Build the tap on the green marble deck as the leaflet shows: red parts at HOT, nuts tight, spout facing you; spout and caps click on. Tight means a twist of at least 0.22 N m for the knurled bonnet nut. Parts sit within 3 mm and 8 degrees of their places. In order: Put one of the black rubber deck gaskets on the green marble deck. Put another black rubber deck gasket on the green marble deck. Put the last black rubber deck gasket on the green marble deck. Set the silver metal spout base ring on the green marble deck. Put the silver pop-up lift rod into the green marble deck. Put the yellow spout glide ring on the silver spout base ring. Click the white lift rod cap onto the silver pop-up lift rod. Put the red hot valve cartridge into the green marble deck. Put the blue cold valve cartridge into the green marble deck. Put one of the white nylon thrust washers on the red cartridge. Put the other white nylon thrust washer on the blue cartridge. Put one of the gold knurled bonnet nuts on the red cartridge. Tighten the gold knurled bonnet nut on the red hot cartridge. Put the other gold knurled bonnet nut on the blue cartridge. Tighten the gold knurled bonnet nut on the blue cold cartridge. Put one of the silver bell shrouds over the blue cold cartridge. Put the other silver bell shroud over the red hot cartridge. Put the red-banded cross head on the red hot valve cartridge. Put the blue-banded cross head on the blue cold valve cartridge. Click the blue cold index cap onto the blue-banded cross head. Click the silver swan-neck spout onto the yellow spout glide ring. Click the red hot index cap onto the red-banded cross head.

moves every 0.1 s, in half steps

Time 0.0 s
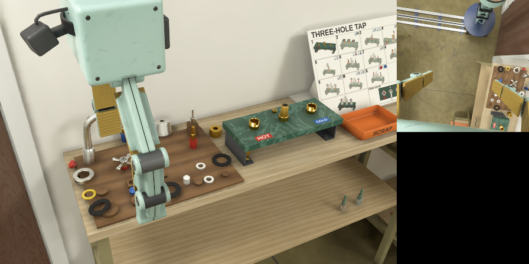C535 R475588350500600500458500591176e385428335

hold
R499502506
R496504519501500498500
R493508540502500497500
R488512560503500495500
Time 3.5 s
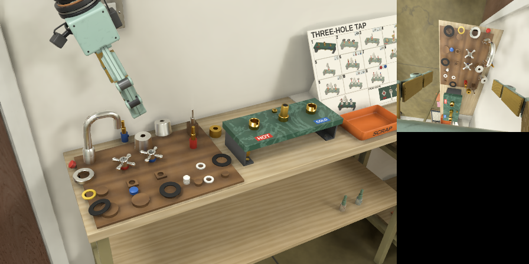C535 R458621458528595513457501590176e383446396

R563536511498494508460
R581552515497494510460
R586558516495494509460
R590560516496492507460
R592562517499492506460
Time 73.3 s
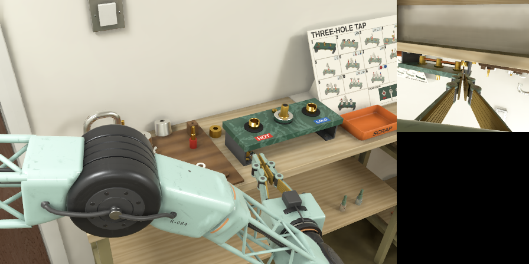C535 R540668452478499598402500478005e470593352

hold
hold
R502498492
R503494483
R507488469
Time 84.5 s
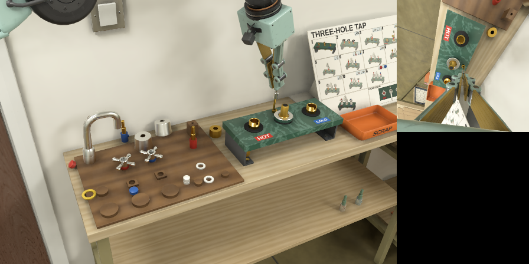C535 R556635506528594521440500580005e439543418

R500508500
R500508500
hold
hold
R500504500
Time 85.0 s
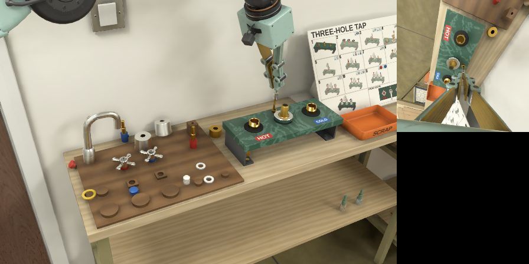C535 R556635506528594521440500580005e439543418

R500502500
R500498500
R500494500
hold
hold
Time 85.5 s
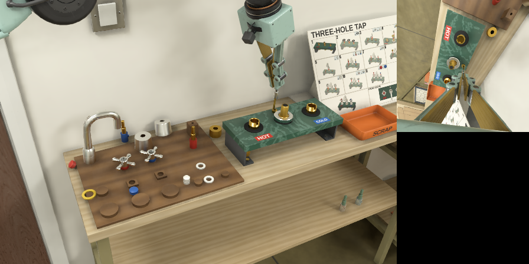C535 R556635506528594521440500580005e439543418

hold
hold
R501500498
R502500497
R502502497
R501504498
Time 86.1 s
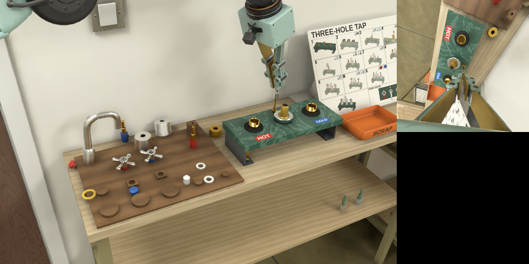C535 R556635506528594521439500580005e439543418

R500508500
R500508500
hold
R500508500
hold
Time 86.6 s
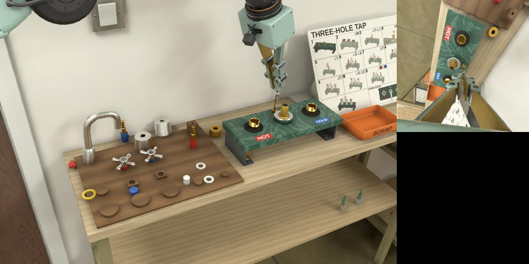C535 R557636506528594521440500580005e439543418

hold
R500504500
R500500500
R498498499
R498494499
R500494500
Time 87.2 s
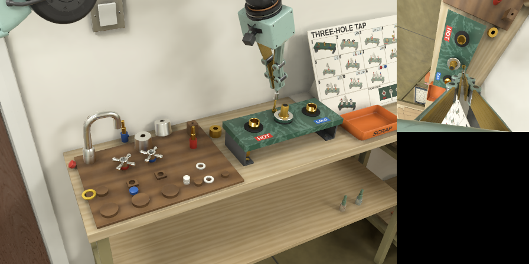C535 R556635506528594521440500580005e439542418

hold
hold
hold
hold
R501500503
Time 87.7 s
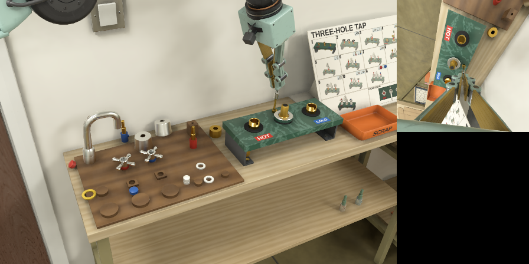C535 R557635506528594521440500580005e439543418

hold
R502502504
R501506503
R502510501
R500508500
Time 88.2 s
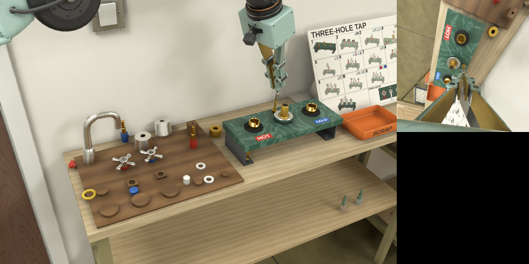C535 R557636506528594521440500580005e439546418

R500506500
hold
hold
hold
R500506500
R500514500
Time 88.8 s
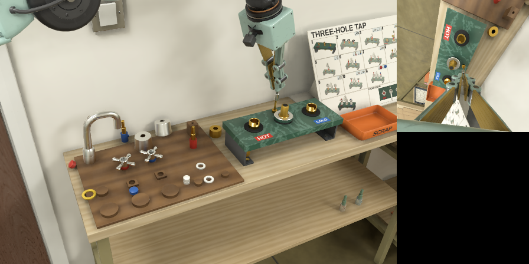C535 R557636506528594521440500580005e440546418

R500522500
R498524499
R498526499
R498524499
R500520500
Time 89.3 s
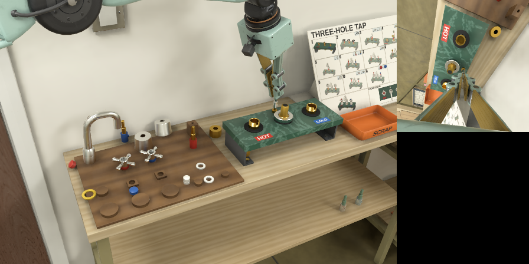C535 R557644506528594521440500580005e440548418

R500512500
R500506500
R500504500
hold
hold
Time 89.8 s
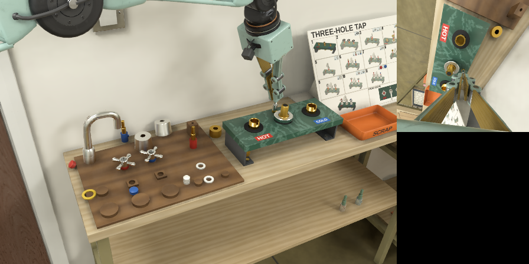C535 R557645506528594521440500580005e440549419

hold
hold
R500502500499500502510
hold
hold
hold
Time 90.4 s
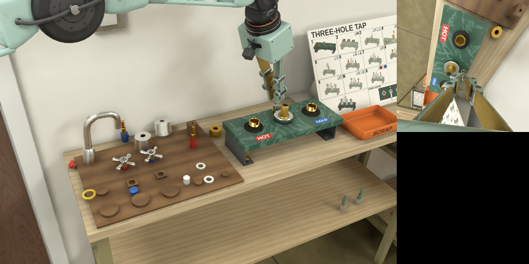C535 R557646506527594520440500580016e440551419

hold
hold
R498496499
R495490497
R486480492500502500534
R472470484498502503500
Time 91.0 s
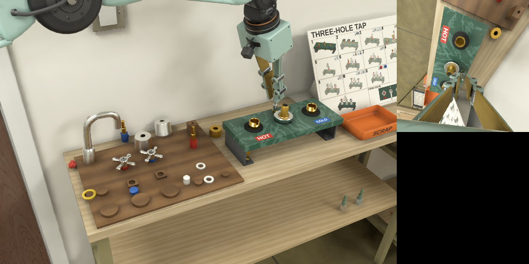C535 R556645506527594520440500580016e439545418

R453466473496502507500
R436470463491504511500
R421478453489506515500
R411486450487506518500
R409494446486506520500
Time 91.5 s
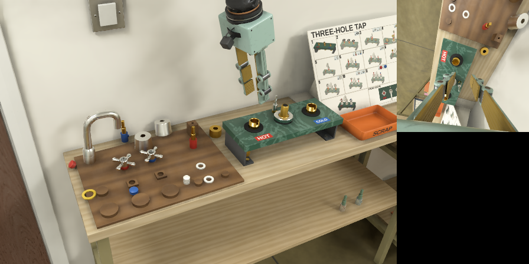C535 R538638495521597515443500582050e432516415

R409498446486506520500
R409500446485506521500
R407498445485506521500
R409502446486506524500
R409500446486508524500
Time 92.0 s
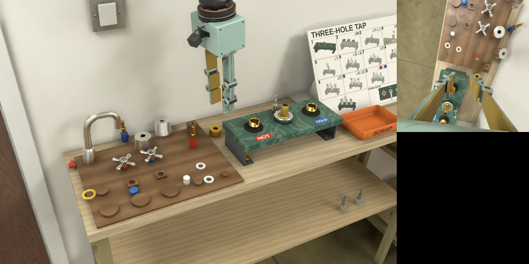C535 R513637481507600505448500585050e425499412

R410500447487508522500
R408500448487506522500
R408502448487506522500
R409508449487506522500
R411516450487506522500
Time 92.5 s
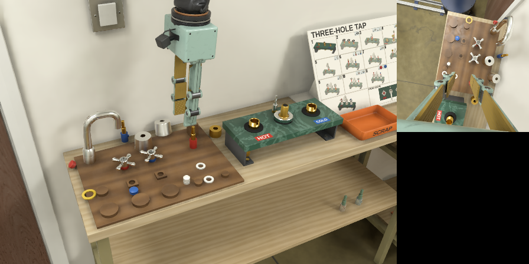C535 R488638467492600496454500589050e419487409

R411526450489506523500
R414534452489506523500
R417538451489506523500
R418542454490506522500
R416544453490506522500
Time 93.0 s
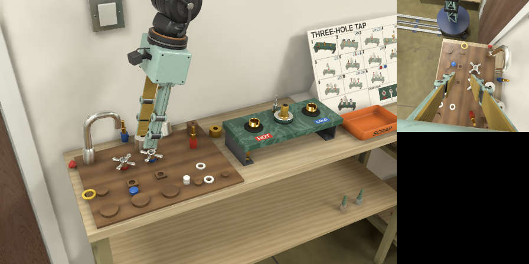C535 R465647453475596489459500591050e418486408

R416542453490506522500
R416544453491508523500
R418544454492508521500
R423544457493506519500
R435544464494504518500
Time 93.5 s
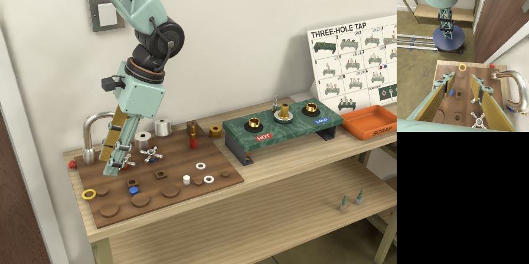C535 R443658441459590485465500594050e420489409

R449540472495504513500
R466530482497502510500
R482520492
R494512499
R497506501
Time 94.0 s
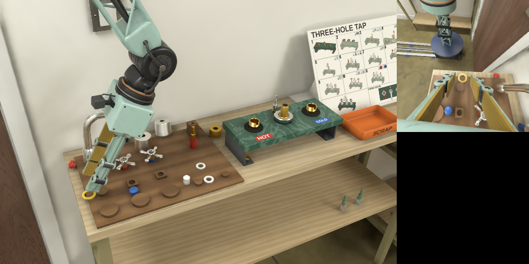C535 R434665436453587483466500594050e423493410

R500502500
hold
hold
R497506501
R494514499
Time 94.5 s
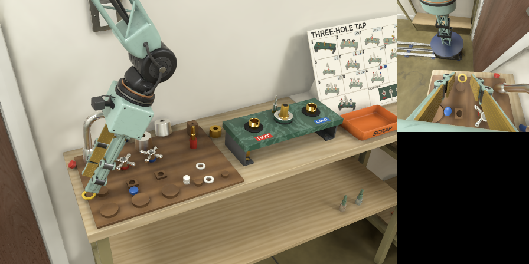C535 R434666436453586483466500594050e423494410

R489524496
R484530495
R484530495
R487524495
R490516497
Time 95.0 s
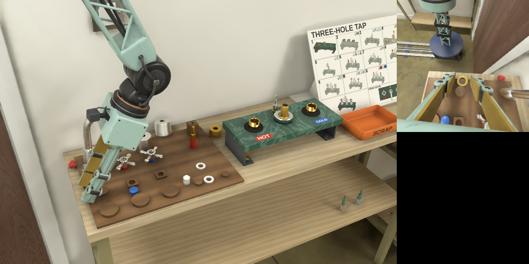C535 R430673435452586483466500594050e424498412

R496508500
hold
hold
R498504499500500500490
R498504499500500500490
R498504499500500500490
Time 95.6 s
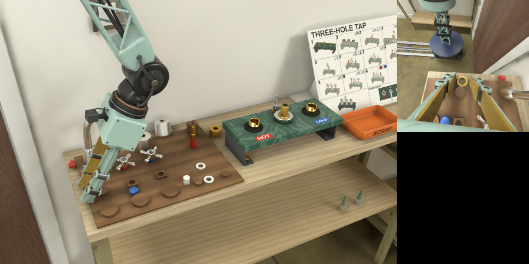C535 R430673435453587483466500594041e424497412

R498504499500500500478
hold
hold
hold
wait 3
R499496502
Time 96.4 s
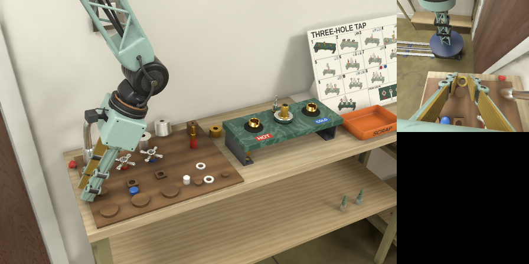C535 R430673435453587483466500594034e424497412

R502486501500502500500
R511470504500508500500
R523460511500516500500
R550458522500528500500
R570460532501536503500
